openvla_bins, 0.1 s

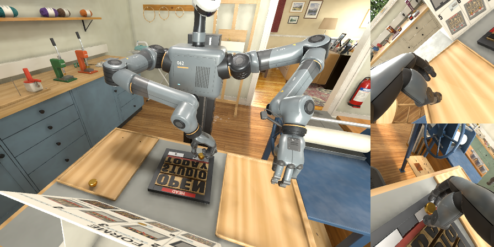R 68 130 699, -12 84 52, 97 0 24, 35, tips 16 20 124, 26 73 124, 6 72 125, -13 40 67. L 295 164 536, -2 84 55, 31 -52 80, 39, tips 16 -18 124, 26 -74 125, 6 -74 125, -13 -40 66. Base. Camera 538, 2 -84 -55

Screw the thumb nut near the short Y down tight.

128 128 128 128 91 102 93 128 128 128 128 128 128 128 128 128 128 128 128 128 128 128 128 128 128 104 128 128 128 128 128 128 128 128 128 128 128 128 128 128 128
